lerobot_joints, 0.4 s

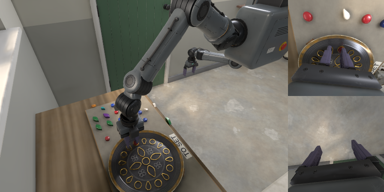R joints 21 -7 -18 66 1 -88 18, 528 -82 577, 0 0 -100, 0 100 0, 94. L joints 22 127 -111 86 -6 38 -107, -79 775 822, 0 0 -100, -2 -100 0, 30. Torso joints 291. Base. Camera -474 922 1410, 68 -36 -64, -47 -88 -1
{"right_j1.pos": 20.9, "right_j2.pos": -7.0, "right_j3.pos": -17.5, "right_j4.pos": 65.7, "right_j5.pos": 1.0, "right_j6.pos": -87.7, "right_j7.pos": 17.8, "right_grip.pos": 100, "left_j1.pos": 22.2, "left_j2.pos": 127.2, "left_j3.pos": -111.1, "left_j4.pos": 86.5, "left_j5.pos": -6.3, "left_j6.pos": 37.7, "left_j7.pos": -107.4, "left_grip.pos": 32, "t1.pos": 290.8, "forward.pos": 0.0, "left.pos": 0.0, "turn_left.pos": 0.0}

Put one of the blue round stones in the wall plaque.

{"right_j1.pos": 21.0, "right_j2.pos": -7.0, "right_j3.pos": -17.5, "right_j4.pos": 65.6, "right_j5.pos": 1.0, "right_j6.pos": -87.7, "right_j7.pos": 17.8, "right_grip.pos": 100, "left_j1.pos": 21.6, "left_j2.pos": 128.0, "left_j3.pos": -110.4, "left_j4.pos": 87.0, "left_j5.pos": -6.5, "left_j6.pos": 37.8, "left_j7.pos": -107.3, "left_grip.pos": 32, "t1.pos": 291.2, "forward.pos": 0.1, "left.pos": -0.1, "turn_left.pos": 0.0}
